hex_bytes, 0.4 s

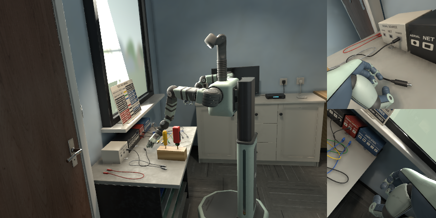R 187 547 2167, -5 99 -16, -95 0 32, 9, tips 15 24 90, 14 55 92, 5 37 62, -8 34 56. L -170 709 1656, -47 86 20, 39 0 92, 9, tips 14 -24 90, 15 -55 92, 5 -37 62, -8 -34 56. Base. Camera 739, -2 25 97, 100 8 0

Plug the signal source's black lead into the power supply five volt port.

8088027FF800800800E2580080080080080080080080080080080080085C7828635D67F8BCCE48800800800800800800800800800800800800800800800
